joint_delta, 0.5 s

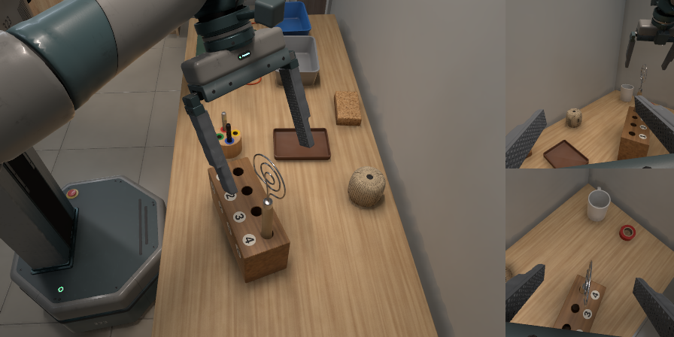R joints 142 57 -124 110 -90 101 -74, 557 -480 318, 21 -44 -87, -90 -44 1, 128. L joints 61 28 -42 137 50 -64 -135, 545 -50 336, 51 -84 -19, -82 -54 19, 128. Torso joints 614. Camera 471 -823 738, 11 62 -78, 98 -19 -1

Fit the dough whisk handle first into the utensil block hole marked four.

R531468525486548536505500
